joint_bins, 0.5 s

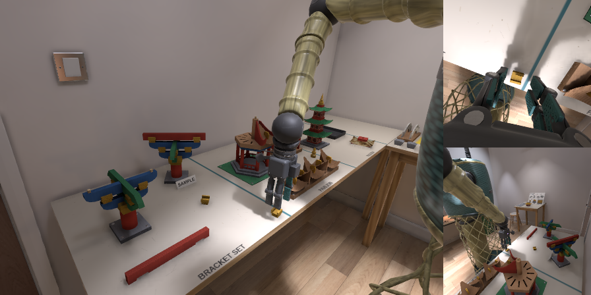R joints 103 57 25 134 50 49 107, 401 -310 68, 0 -1 -100, -31 -95 1, 47. Torso joints 816. Camera 329 357 502, 35 -86 -38, -92 -38 3

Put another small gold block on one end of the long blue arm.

116 125 131 122 120 125 134 108 128
